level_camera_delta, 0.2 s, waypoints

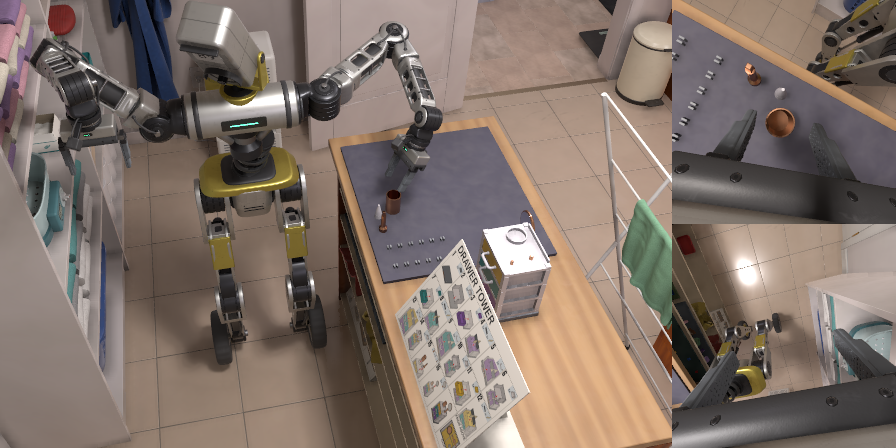R -535 1090 1211, 0 100 0, -98 0 -20, 110. L 160 1417 1504, -38 90 -19, -45 0 89, 62. Base. Camera 1547, -1 73 69, 100 1 0

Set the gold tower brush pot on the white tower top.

R500500500 L501520501500500500500 B500500500
